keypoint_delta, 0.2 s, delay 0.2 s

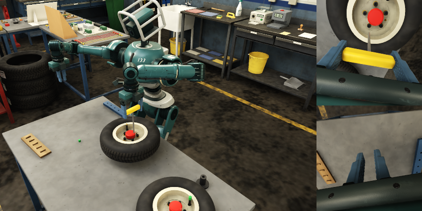R -577 680 1394, 0 100 -1, 65 0 76, 20. L -114 651 991, 1 100 0, 70 0 71, 84. Base. Camera 922, 0 53 85, 100 -1 0

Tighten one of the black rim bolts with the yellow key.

R501500500 L493535504484500500510499502 B500500500
